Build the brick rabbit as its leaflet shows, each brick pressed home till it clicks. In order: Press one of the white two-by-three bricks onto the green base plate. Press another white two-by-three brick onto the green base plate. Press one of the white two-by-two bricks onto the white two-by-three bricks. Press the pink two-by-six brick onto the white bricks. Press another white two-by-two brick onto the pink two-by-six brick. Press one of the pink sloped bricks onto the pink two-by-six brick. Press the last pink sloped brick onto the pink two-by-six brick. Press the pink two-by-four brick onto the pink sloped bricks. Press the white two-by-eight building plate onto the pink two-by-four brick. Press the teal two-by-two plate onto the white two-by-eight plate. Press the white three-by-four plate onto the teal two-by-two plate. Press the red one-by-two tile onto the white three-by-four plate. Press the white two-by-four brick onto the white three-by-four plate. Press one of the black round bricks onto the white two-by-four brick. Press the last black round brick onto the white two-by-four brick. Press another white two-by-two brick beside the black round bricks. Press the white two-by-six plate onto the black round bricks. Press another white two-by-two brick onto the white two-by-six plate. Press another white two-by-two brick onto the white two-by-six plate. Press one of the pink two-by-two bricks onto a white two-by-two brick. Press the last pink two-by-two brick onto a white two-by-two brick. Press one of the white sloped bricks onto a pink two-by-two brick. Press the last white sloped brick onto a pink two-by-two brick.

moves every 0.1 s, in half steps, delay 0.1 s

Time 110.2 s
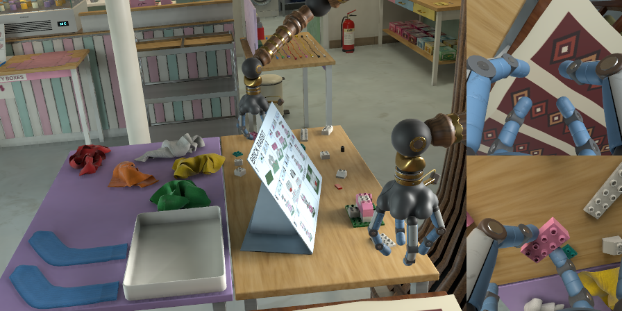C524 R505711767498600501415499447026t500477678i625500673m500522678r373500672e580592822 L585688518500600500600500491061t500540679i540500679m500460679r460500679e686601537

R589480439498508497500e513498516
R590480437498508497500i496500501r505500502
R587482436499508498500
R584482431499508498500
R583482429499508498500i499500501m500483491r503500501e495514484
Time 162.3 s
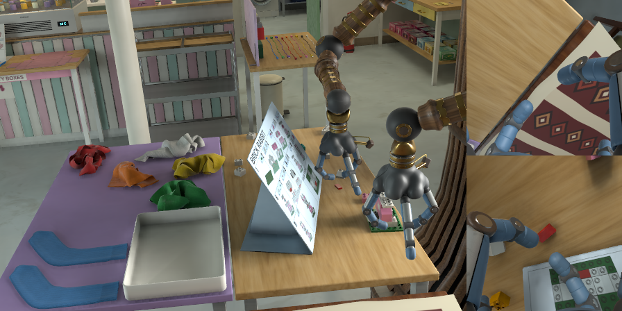C524 R573719674500600500404500473027t500477663i644500659m500523663r354500657e583629776 L589692545500600501600500492053t500536666i646500658m500464666r354500658e683580529

L486488402497502499500
L488488408
L490490423e481490496
L492492441e481492496
L495492460498500501500
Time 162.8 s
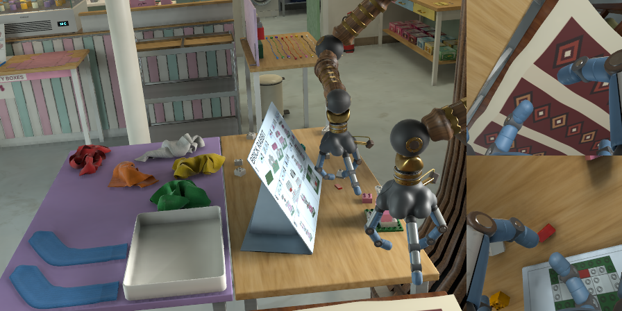C524 R573719674500600500404500473027t500477663i644500659m500523663r354500657e583629776 L585689520501600501600499491053t500536666i646500658m500464666r354500658e680576528

L497494478
L501496490
hold
hold
hold
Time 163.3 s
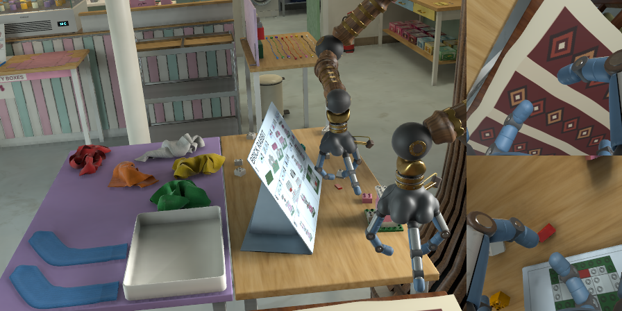C524 R573719674500600500404500473027t500477663i644500659m500523663r354500657e583630776 L584689515500600500600500491053t500536666i646500658m500464666r354500658e679576527

hold
R501512502499498503500
R502528499
R502534499
R501534502e504506488
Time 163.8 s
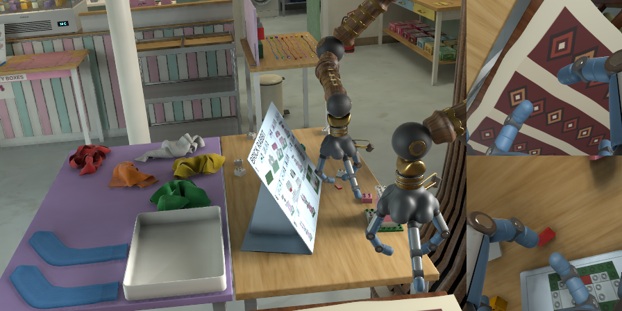C524 R573723673499600500404499472027t500477663i644500659m500523663r354500657e584630775 L584689515500600500600500491053t500536666i646500658m500464666r354500658e679576527

R503526501
R501516502
R501508502
hold
R501500502
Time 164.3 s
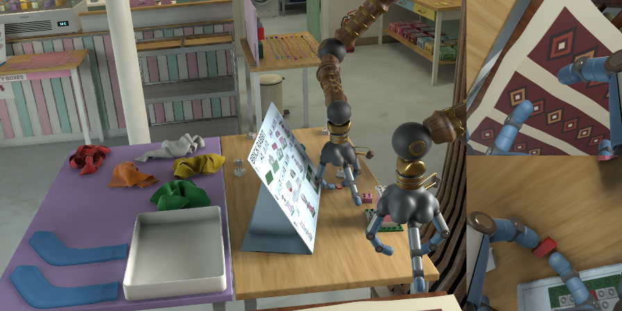C524 R573728673499600500404499472027t500477662i644500659m499523663r354500657e585632774 L584689515500600500600500491053t500536666i646500658m500464666r354500658e679575527

Rt500499501
Rt500502500m501498500
Rt500504500m501495500
R501502502
Rt500504501m500495501
Rt500504501m500496501
Rt500504501m500496501
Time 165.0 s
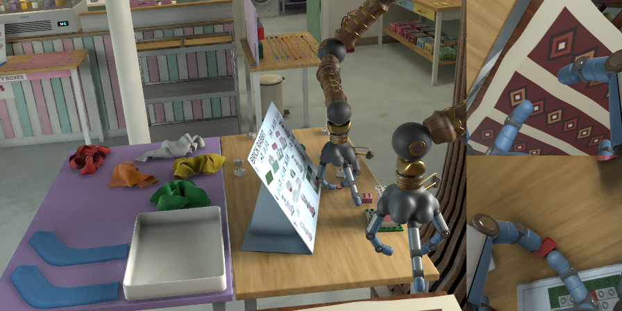C524 R573729673499600500404499472017t500482662i644500659m500518662r354500657e585632774 L584689515500600500600500491053t500536666i646500658m500464666r354500658e679576527

Rt500504500m500495500
Rt500500499m500499499
Rt500502498i499500500m500496497r504500503
R502498503i497500503r506500506
R502488503t500503499i496500503r507500506
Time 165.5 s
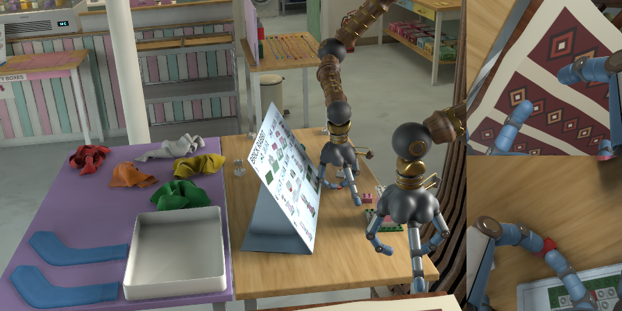C524 R573729673499600500404499472011t500485662i642500661m500515662r356500659e585632774 L584689515500600500600500491053t500536666i646500658m500464666r354500658e679576527

R503480501500502500500i498500502r507500506
R507472493500504500500i498500502m500496498r506500505
R519454474500508500500t500503498i495500504m500495497r506500504
R532440453500512500500t500504497i496500503m500494496r505500503e490496459
R537440433500516500500i497500502m500493496r504500503e488498438
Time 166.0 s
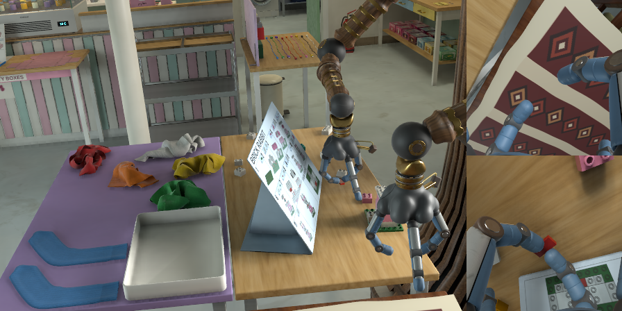C524 R576720669499600500403499477009t500486662i636500666m500514662r366500667e585632773 L584689515500600500600500491053t500536666i646500658m500464666r354500658e679576527

R536446419500518500500t500505496i499500501m500492495r507500504e493502423
R530450414500518500500t500506496i499500500r508500505e495500412
R523452411500516500500i499500500m500491494e495492408
R522456409498516501500i498500501r507500504e496488407
R527460410498516501500i493500504r506500503e499486407
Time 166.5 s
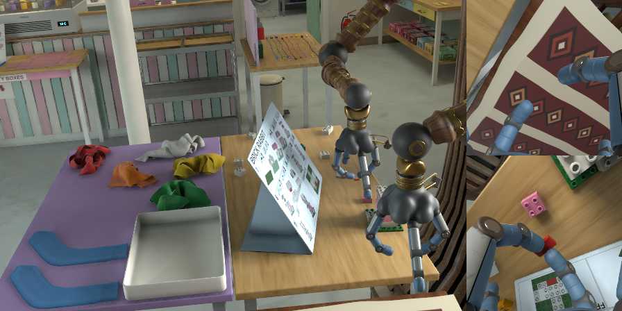C524 R583706645500600501400500493009t500486662i631500669m500514663r375500673e583631752 L584689515500600500600500491053t500536666i646500658m500464666r354500658e679575527

R539462413497512499500i492500505e502484408
R548466416497510499500i493500504r504500502e509484411
R556470421498508501500i495500503r504500502e514484415
R561478429498504501500e518486421
R555492445497502499500e519492437
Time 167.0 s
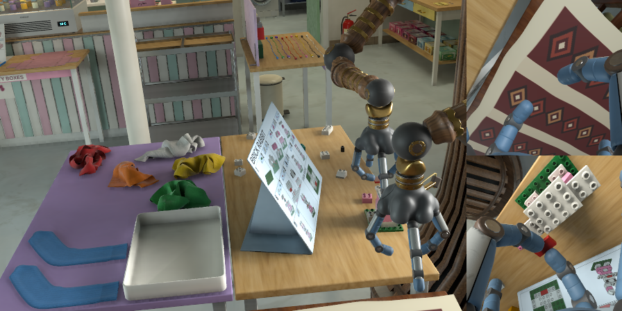C524 R595697621500600501400500504009t500486662i622500675m500514663r382500676e584627727 L584689515500600500600500491053t500536666i646500658m500464666r354500658e679575527

R543504460497502499500e518496455
R525512479
R510514493
R503510501498500501500
hold
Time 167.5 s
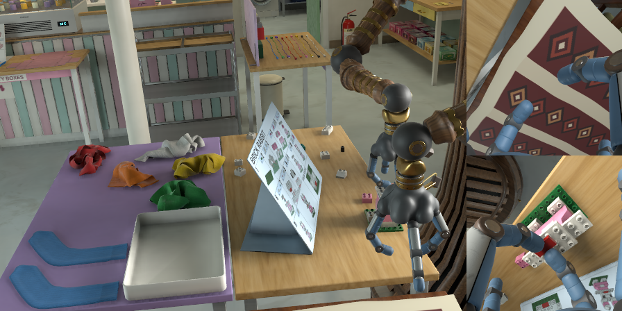C524 R603699613500600500400500505009t500486662i621500675m500514663r383500677e588626717 L584689515500600500600500491053t500536666i646500658m500464666r354500658e679575527

hold
hold
R504502502498498501500
R506506501498498504500
R503506501
R501504502
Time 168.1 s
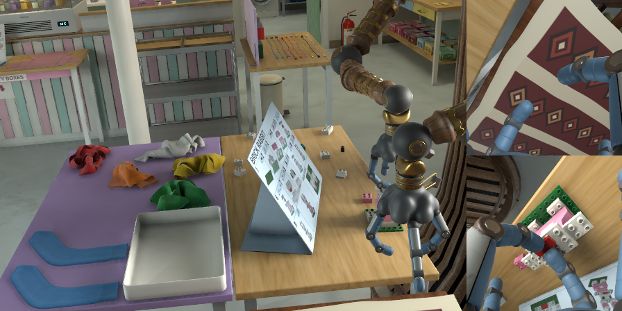C524 R603700613499600499400499505009t500486662i621500675m500514663r383500677e589627717 L584689515500600500600500491053t500536666i646500658m500464666r354500658e679575527

R501504502
R504504502
hold
R503500505
hold
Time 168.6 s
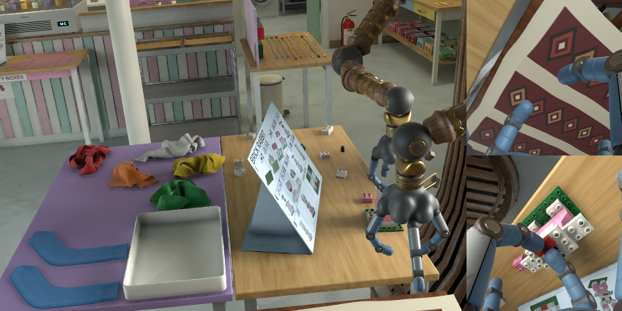C524 R603701613498600499400498505009t500486662i621500675m500514663r383500677e589627717 L584689515500600500600500491053t500536666i646500658m500464666r354500658e679575527

R501502502
R501504502
R501504502
R501506502
R501506502
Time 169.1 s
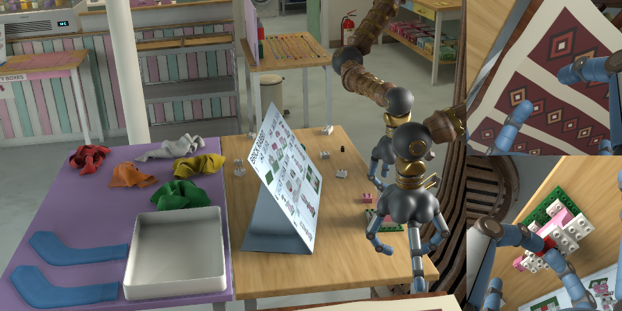C524 R603702613498600499400498505009t500486662i621500675m500514663r383500677e589627717 L584689515500600500600500491053t500536666i646500658m500464666r354500658e679575527

R501504502
R501504502
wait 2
R502502503
R502500503
hold
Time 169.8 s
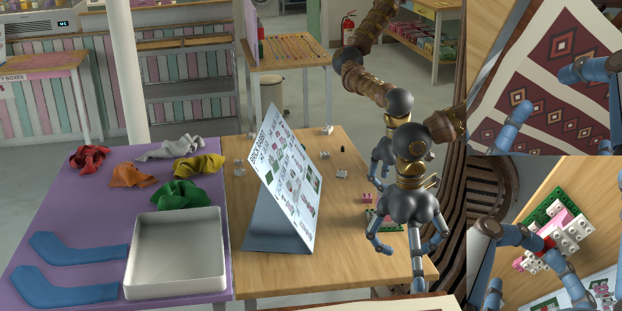C524 R603702613498600499400498505009t500486662i621500675m500514662r383500677e589627717 L584689515500600500600500491053t500536666i646500658m500464666r354500658e679575527

hold
Rt500503498m500495497
R504498502t500500499m500499500
Rt500499500m500501500
Rt500498500m500502500
R501492502499500498500t500497500m500503500
R501486502501500497500t500497500i503500498m500504500r496500498
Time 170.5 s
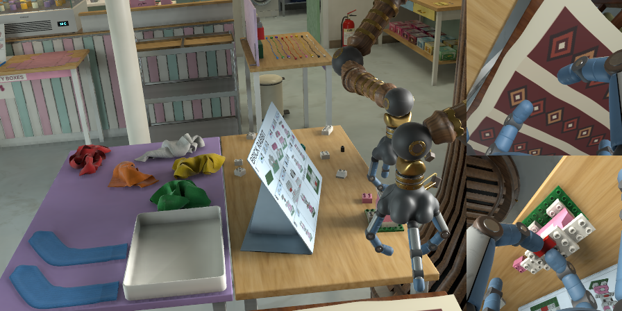C524 R604702613499600499400499504011t500484662i621500675m500515662r383500677e589627717 L584689515500600500600500491053t500536666i646500658m500464666r354500658e679575527

Ri513500492r485500492
R501496502i515500490r480500488
Ri515500490r480500487
Ri513500490r487500490
R499498503i510500492r491500492
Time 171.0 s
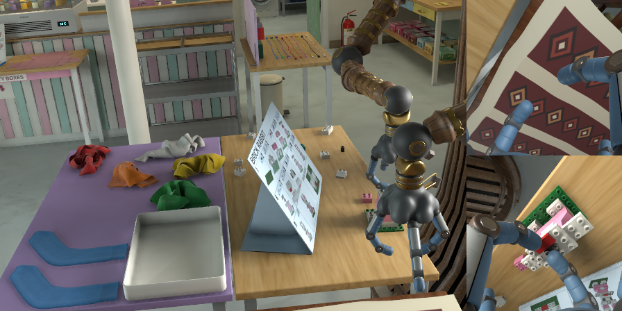C524 R604700613500600500400500505017t500482662i635500666m500519662r364500666e589627717 L584689515500600500600500491053t500536666i646500658m500464666r354500658e679575527

R493496504r495500496
R486494504502500499500
R481494503i502500498e490486495
R482498502r495500496
R489504502
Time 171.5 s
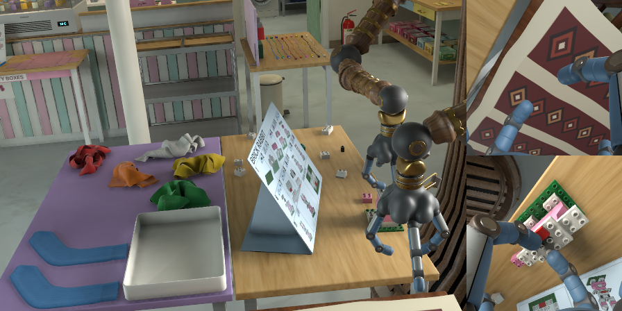C524 R600700613500600500400500504017t500482662i645500658m500519662r357500660e588626717 L584689515500600500600500491053t500536666i646500658m500464666r354500658e679575527

R497508502r498500498
R501508502
R502506503
R502504503
R501504502t500499501
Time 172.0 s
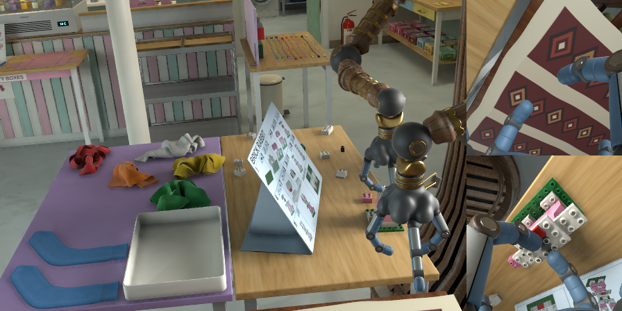C524 R599702613500600500400500505017t500482662i646500657m500519662r354500658e588626717 L584689515500600500600500491053t500536666i646500658m500464666r354500658e679575527

R501506502t500498502
hold
R501506502t500497503
Rt500497504m500500501
R501498504
R501490504t500496505
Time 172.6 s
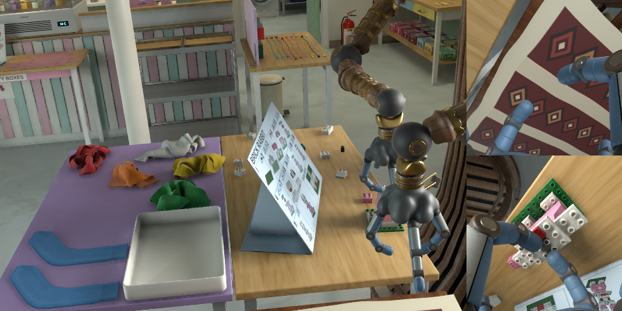C524 R599702613501600500400501504016t500483661i646500657m500518662r354500658e588626717 L584689515500600500600500491053t500536666i646500658m500464666r354500658e679575527

R502476503
R503464501
R501464502t500501499e488484493
R502474503t500502498e490486495
R502486503t500502498
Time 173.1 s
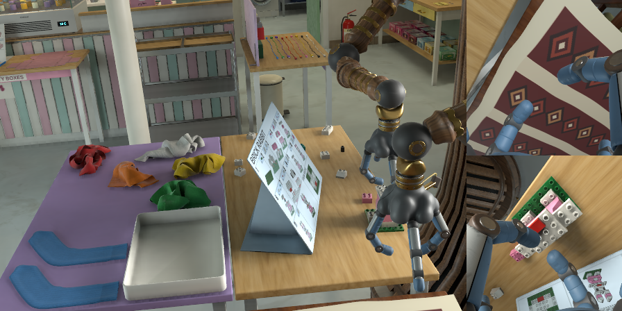C524 R599695613500600500400500504020t500480665i646500657m500519663r354500658e586624717 L584689515500600500600500491053t500536666i646500658m500464666r354500658e679575527

hold
hold
hold
Rt500496503m500504503
Rt500477514m500523514
Rt500444520m500556520
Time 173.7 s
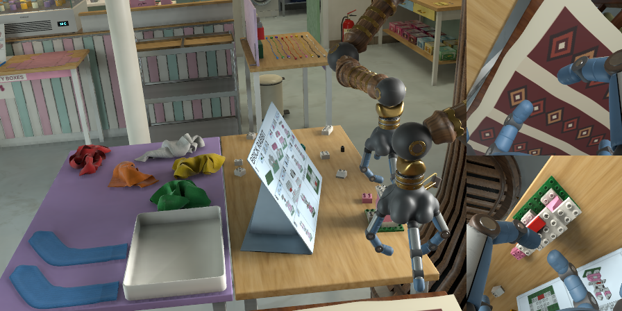C524 R599694613500600500400500505023t500478665i646500657m500521665r354500658e585624717 L584689515500600500600500491053t500536666i646500658m500464666r354500658e679575527

Rt500427513m500577513
Rt500437501m500562502
Rt500463495m500540495
hold
Rm500508498
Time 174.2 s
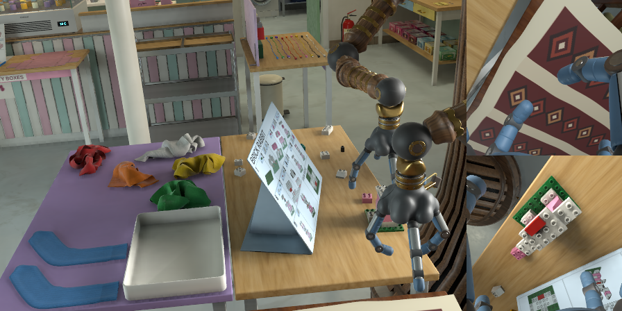C524 R599694613500600500400500505193t500393680i646500657m500605680r354500658e585624717 L584689515500600500600500491053t500536666i646500658m500464666r354500658e679575527

hold
R502492506t500511499m500496499
R501480516t500515500m500490500
R498476542500502500500m500489500
R495486573500504500500t500507500m500489500e489518564
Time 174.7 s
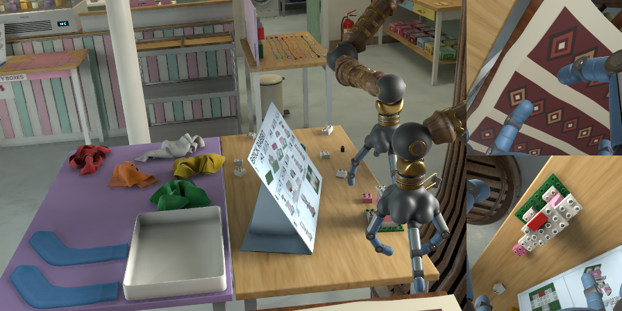C524 R599691616500600500400500505179t500403679i646500657m500601679r354500658e585624718 L584689515500600500600500491053t500536666i646500658m500464666r354500658e679575527

R493500595500506500500t500504500m500490500e494528585
R492508605500508500500t500504500m500490500e502532594
R493516610502508499500t500505500m500490500e508532597
R492520608502506499500t500506500m500490500e511528598
R493520607502506499500t500507500m500490500e516524597
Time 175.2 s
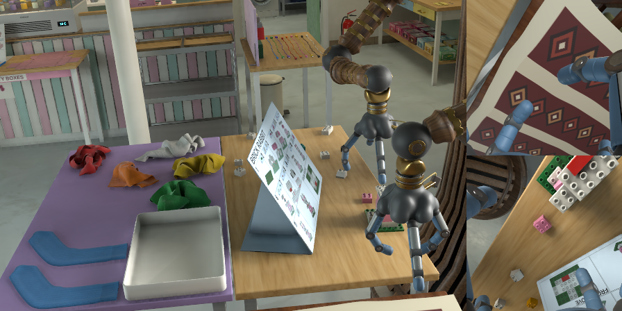C524 R596693642500600499401500511155t500411679i646500657m500586679r354500658e585632743 L584689515500600500600500491053t500536666i646500658m500464666r354500658e679575527

R492518608503506501500t500507500m500489500e518518598
R493518610503506501500t500507500m500489500e507500598
R493518610503508501500t500507500m500489500e502490599
R491518611503508498500t500508500m500489500e511488601
R491516611503506498500t500508500m500488500e518488601
